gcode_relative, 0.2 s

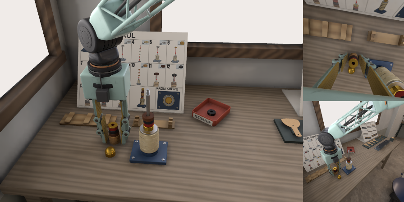R 699 811 26, 0 0 -100, -1 -100 0, 50. Camera 113 623 562, 83 9 -56, 10 -100 -2

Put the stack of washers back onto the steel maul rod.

G91 G1 X0.0 Y0.0 Z0.0 A0.0 B0.1 C0.0 S9.5
